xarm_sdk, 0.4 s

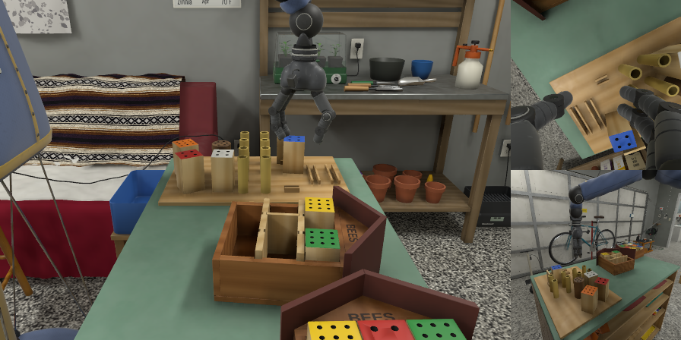R 845 31 1009, -1 -1 -100, -86 51 0, 71, tips 0 -47 177, 15 46 178, -15 46 178. Base. Camera 719 -958 1319, 1 92 -38, 100 -1 0
arm.set_servo_cartesian([844.5, 31.5, 1008.7, 179.9, -0.8, -120.3])
arm.set_gripper_position(394)
arm.move_thumb(0.0, -47.3, 176.6)
arm.move_index(15.2, 45.6, 178.2)
arm.move_middle(-15.2, 45.9, 178.3)
base.move(0.0, 0.0, 0.0)

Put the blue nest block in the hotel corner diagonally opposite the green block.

arm.set_servo_cartesian([845.8, 122.6, 1006.9, 180.1, -0.2, -103.9])
arm.set_gripper_position(397)
arm.move_thumb(0.0, -47.5, 176.6)
arm.move_index(15.2, 46.0, 178.2)
arm.move_middle(-15.2, 46.5, 178.4)
